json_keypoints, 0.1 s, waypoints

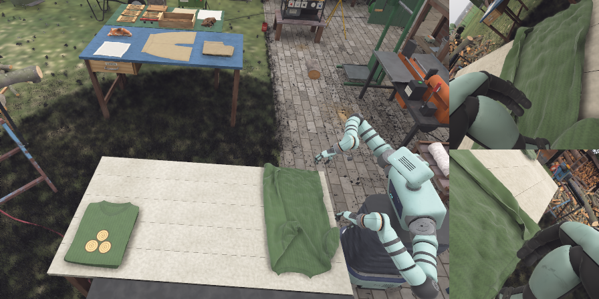R 542 -204 134, 11 0 -99, 99 7 11, 40, tips 13 13 104, 18 65 105, 4 65 105. L 508 193 145, 6 -4 -100, -73 68 -7, 40, tips 13 -13 104, 18 -65 105, 3 -66 105. Base. Camera 1108 909 1372, 1 -69 -73, -100 -6 4
{"right": {"points": [528.4, -203.8, 252.8, 512.2, -205.6, 130.2, 571.4, -201.6, 136.9], "thumb": [12.7, 13.0, 104.3], "index": [17.6, 65.3, 105.5], "middle": [3.5, 65.4, 105.5]}, "left": {"points": [501.7, 197.7, 264.4, 486.7, 213.5, 142.7, 530.1, 172.5, 146.7], "thumb": [12.7, -12.9, 104.3], "index": [18.0, -65.2, 105.1], "middle": [3.5, -65.5, 105.2]}, "base": [0.0, 0.0, 0.000]}

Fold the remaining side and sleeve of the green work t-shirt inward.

{"right": {"points": [523.7, -203.2, 236.3, 507.2, -204.7, 113.7, 566.2, -200.8, 120.2], "thumb": [12.2, 13.3, 104.3], "index": [17.5, 64.6, 105.5], "middle": [3.6, 64.7, 105.4]}, "left": {"points": [499.3, 190.8, 247.6, 487.1, 211.5, 126.2, 521.1, 161.9, 129.3], "thumb": [12.9, -13.4, 104.4], "index": [17.9, -65.7, 105.1], "middle": [3.5, -64.7, 105.1]}, "base": [-0.1, 0.0, 0.000]}
